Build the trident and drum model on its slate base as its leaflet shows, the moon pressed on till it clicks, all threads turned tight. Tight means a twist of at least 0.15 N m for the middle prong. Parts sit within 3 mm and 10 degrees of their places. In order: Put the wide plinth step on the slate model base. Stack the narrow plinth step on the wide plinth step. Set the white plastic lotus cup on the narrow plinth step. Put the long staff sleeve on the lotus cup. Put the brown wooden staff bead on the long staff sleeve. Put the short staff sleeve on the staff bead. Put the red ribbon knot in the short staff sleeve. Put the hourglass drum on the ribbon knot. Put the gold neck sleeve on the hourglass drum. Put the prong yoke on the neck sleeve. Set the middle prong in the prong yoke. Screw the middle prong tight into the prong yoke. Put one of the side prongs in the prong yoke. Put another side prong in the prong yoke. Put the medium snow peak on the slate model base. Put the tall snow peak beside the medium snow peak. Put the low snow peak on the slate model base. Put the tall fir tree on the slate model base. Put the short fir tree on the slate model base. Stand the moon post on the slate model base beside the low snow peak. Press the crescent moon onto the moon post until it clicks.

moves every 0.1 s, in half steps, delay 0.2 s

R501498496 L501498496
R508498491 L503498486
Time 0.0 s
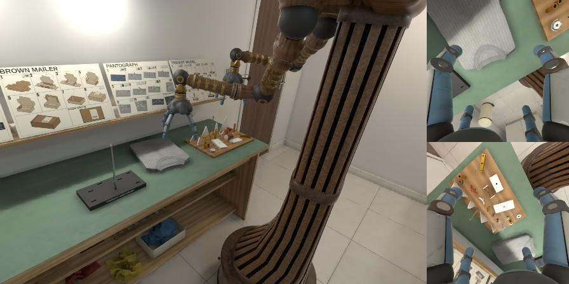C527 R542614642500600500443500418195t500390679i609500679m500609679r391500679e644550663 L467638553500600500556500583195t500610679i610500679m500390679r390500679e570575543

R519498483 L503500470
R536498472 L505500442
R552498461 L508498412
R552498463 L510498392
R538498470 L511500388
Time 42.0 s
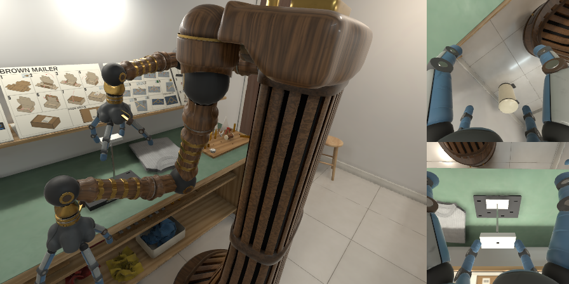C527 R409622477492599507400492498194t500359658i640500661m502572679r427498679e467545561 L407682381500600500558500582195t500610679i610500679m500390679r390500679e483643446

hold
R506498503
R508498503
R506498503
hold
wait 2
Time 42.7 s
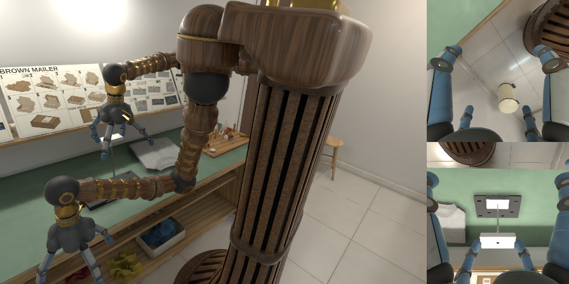C527 R409623477492599507400492498194t500359658i640500661m502572679r427498679e467545562 L407682381500600500558500582195t500610679i610500679m500390679r390500679e483643446

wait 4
R502500500
R502504500
R502510502
R502514502502500502500
R502518502
R502520500
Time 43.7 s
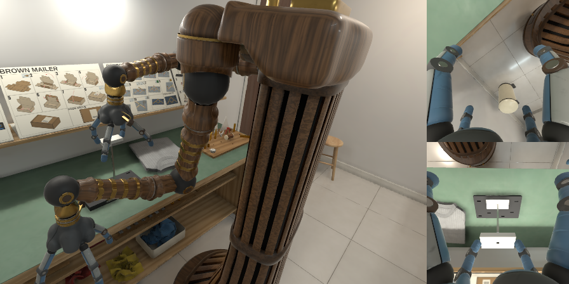C527 R409624477492599507400492498194t500359658i640500661m502572679r427498679e467546562 L407683381500600500558500582195t500610679i610500679m500390679r390500679e483643446

R502522500e500512498
R504528501e500512498
R504540501e501520496
R504554501e501530494
R502566500e503538494
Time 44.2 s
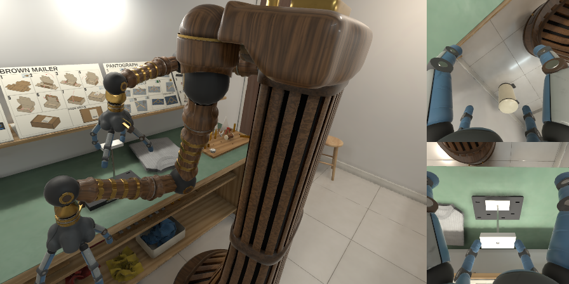C527 R409632478491599508400491498194t500359658i640500661m502572679r427498679e467549561 L407683381500600500558500582195t500610679i610500679m500390679r390500679e483643446

R504576501e503542492
R504578501e504544491
R504578499e504544489
R504578501e506544489
R502578500e506544487
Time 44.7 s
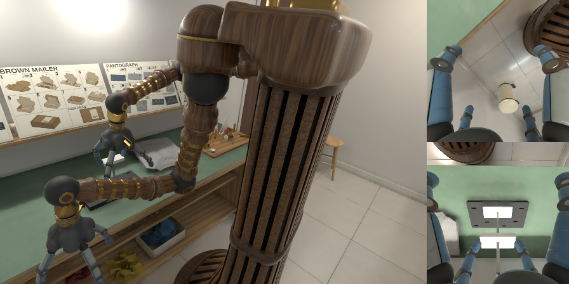C527 R409652478492599508400492498194t500359658i640500661m502573679r427498679e468559559 L407683381500600500558500582195t500610679i610500679m500390679r390500679e483643446

R504578501e506544487
R504576501e507544485
R502574500e507542483
R502568500e507538483
R504554501e505532485
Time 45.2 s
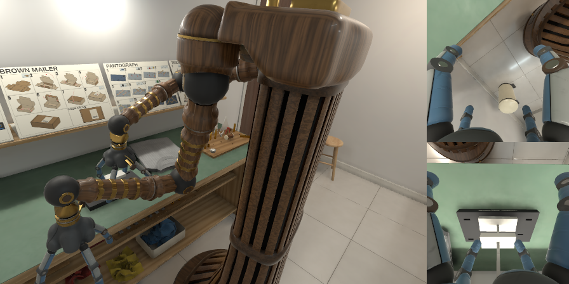C527 R409674478491599508400491498195t500359658i640500661m502573679r427498679e470571555 L407682381500600500558500582195t500610679i610500679m500390679r390500679e483643446

R504538501e504522491
R502520500e503512494
R502510500e501506496
hold
hold
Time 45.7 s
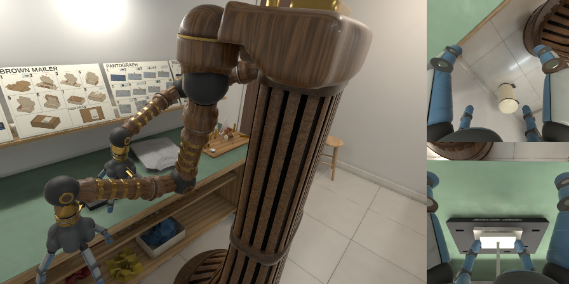C527 R409685478491599508400491498195t500359658i640500661m502573679r427498679e471578552 L407682381500600500558500582195t500610679i610500679m500390679r390500679e483643446

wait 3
Rm500509500r491500500
hold
Rm500509500r491500500
Rm499505500r495500500
Rm499502500r498501500
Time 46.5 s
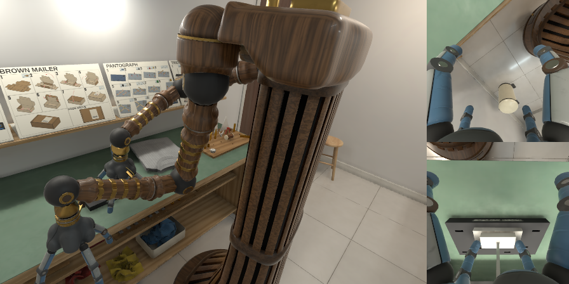C527 R409686478491599508400491498195t500359658i640500661m502578680r422498679e471578552 L407682381500600500558500582195t500610679i610500679m500390679r390500679e483643446

hold
hold
Rm499500500
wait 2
R507490497
R511480494
R521464486
R532448481
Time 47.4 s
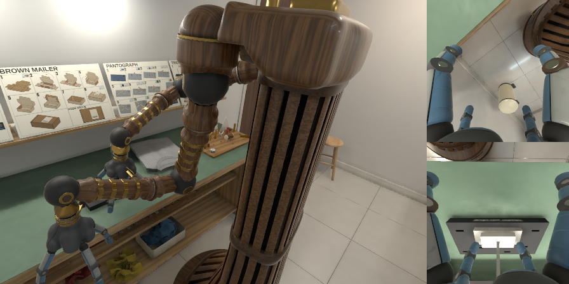C527 R409684477491599508400491498195t500359658i640500661m500583680r417499679e471578552 L407683381500600500558500582195t500610679i610500679m500390679r390500679e483643446

R549442491e502472525
R566446504502500502500e508472536
R580462527504500503500e521480553
R587478549504498503500e531488563
R586490563504498501500e540490570
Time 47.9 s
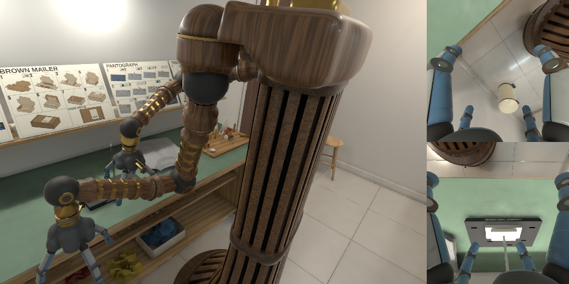C527 R421671476489599509401489498195t500359658i640500661m500583680r417499679e472572558 L407683381500600500558500582195t500610679i610500679m500390679r390500679e483643446

R585496571504500501500e546492572
R580500576504500501500e552490573
R577502577504500501500e556488573
R577504579e560488570
R575504581502500500500e565486569
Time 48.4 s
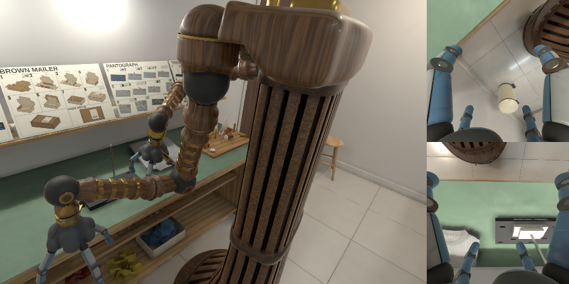C527 R443669494486598511401486496195t500359658i640500661m500583680r417499679e483569578 L407682381500600500558500582195t500610679i610500679m500390679r390500679e483643445

R572504582504500501500e569484568
R572506582e572480564
R572506582502500498500e574472562
R570506582502500500500e579472559
R570506582504500501500e583474556
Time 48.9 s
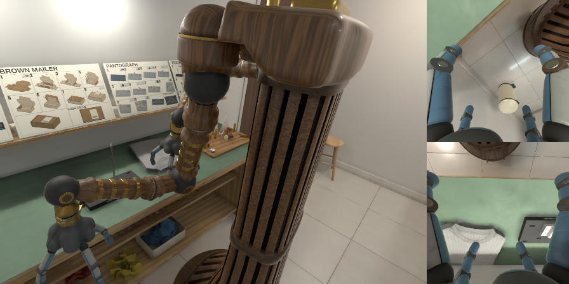C527 R462671517484598513401485496195t500359658i640500661m500583680r417499679e502565597 L407682381500600500558500582195t500610679i610500679m500390679r390500679e483643445

R568506582m500500499e588468555
R568506582502500500500e589464547
R568506582502500500500e592460543
R568506582502500500500e595460538
R568508582502500500500e594458532
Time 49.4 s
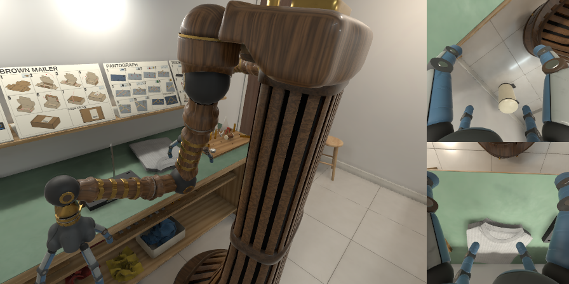C527 R481673539483597515402483495195t500359658i640500661m500582679r417499679e525556613 L407682381500600500558500582195t500610679i610500679m500390679r390500679e483643445

R568508584e595454526
R568508582502500502500e596454520
R566510581504500503500e593456515
R566510581
R566512581502500500500e615474503
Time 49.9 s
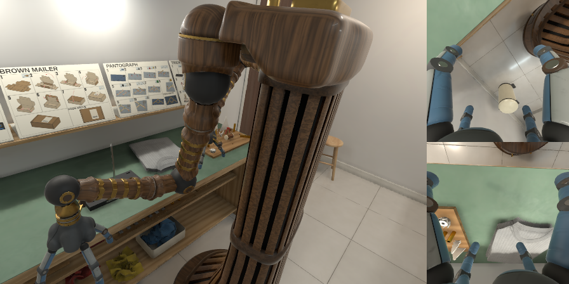C527 R499675563481597516402482494195t500358658i640500661m500582679r417499679e552545621 L407682382500600500558500582195t500610679i610500679m500390679r390500679e482643445

R567514579e636496493
R565518577502500502500e637508483
R562520574e626508477
R553524563502500500500e602518474
R542526550502500500500e580522476
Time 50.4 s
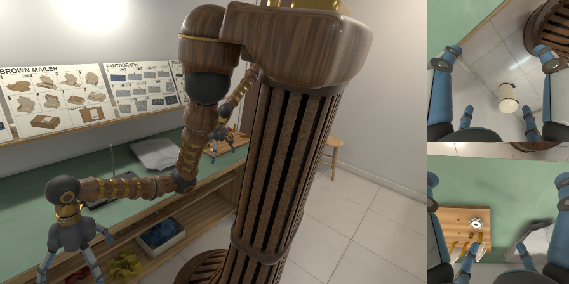C527 R516680585480596517402481493195t500358658i640500661m500582679r417499679e585540621 L407682382500600500558500582195t500610679i610500679m500390679r390500679e482643445

R526524533e552520483
R517518519502500500500e535518488
R509510508e522520490
R506504503e520516491
Re511508496
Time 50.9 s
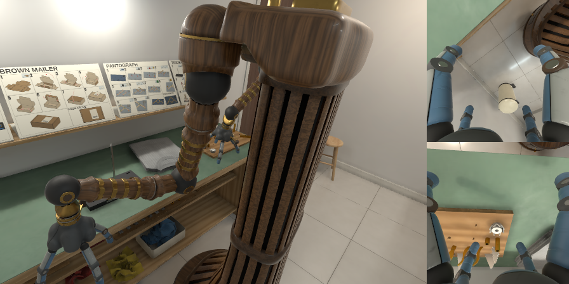C527 R525686596480596518402481493195t500358658i640500661m500582679r417499679e605544615 L407682382500600500558500582195t500610679i610500679m500390679r390500679e482643445

hold
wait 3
R500498498
hold
R497498495
hold
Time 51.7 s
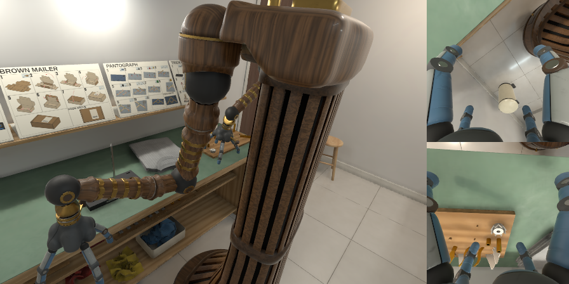C527 R525687596480596518402481493195t500358658i640500661m500582679r417499679e608547614 L407682382500600500558500582195t500610679i610500679m500390679r390500679e483643445

hold
hold
Rm500485500r515501500
hold
Rm500487500r515500500
Rm500489501r513500500
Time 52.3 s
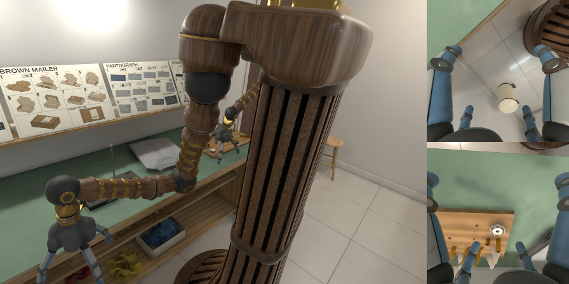C527 R525687596480596518402481493195t500358658i640500661m500575679r425500680e608547614 L407682382500600500558500582195t500610679i610500679m500390679r390500679e483643445

Rm500490501r512500500
Rm500490501r511500500
Rm500489500r511500500
Rm500489499r511500499
Rm500491499
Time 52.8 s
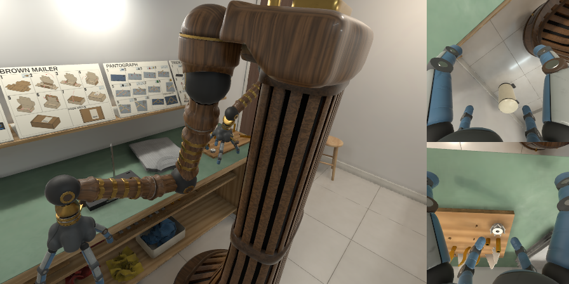C527 R525687596480596518402481493182t500358658i640500661m500560680r442500680e608547614 L407682382500600500558500582195t500610679i610500679m500390679r390500679e483643445

hold
Rm500497500r501500500
hold
hold
R500504498e505516495
R499510496e512526492
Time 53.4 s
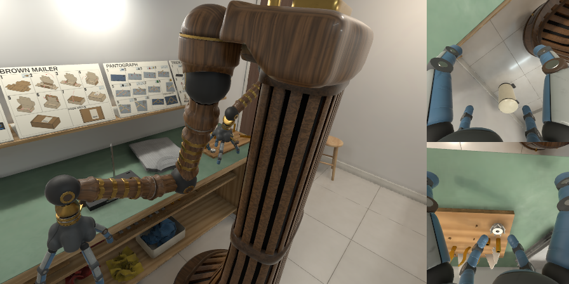C527 R525687596480596518402481493170t500358658i640500661m500548679r452500679e608547614 L407682382500600500558500582195t500610679i610500679m500390679r390500679e483643445

R499518496e516536489
R499522496e515542486
R500518498502502500500e514534488
R500510498e516526489
hold
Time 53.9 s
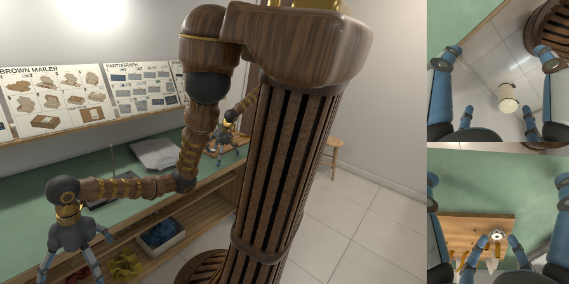C527 R525691596480596518402481493169t500358658i640500661m500547679r452500679e611554612 L407682382500600500558500582195t500610679i610500679m500390679r390500679e483643445

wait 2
Rm500497501r503500501
hold
Rm500497501r503500501
Rm500497501r503500501
Rm500496501r503500501
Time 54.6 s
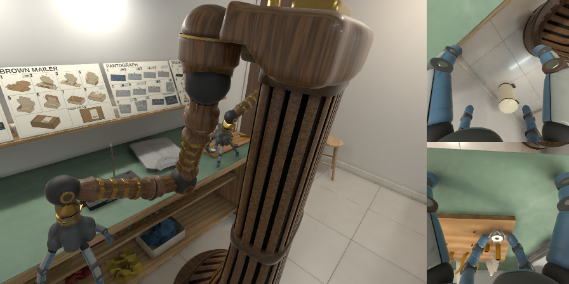C527 R525692596480596519402481493168t500358658i640500661m500546680r454500679e613557610 L407682382500600500558500582195t500610679i610500679m500390679r390500679e482643445

Rm500496500r504500500
Rm500494499r505500499
Rm500494499r506500499
Rm500494499r505500499
Rm499494499r505501500
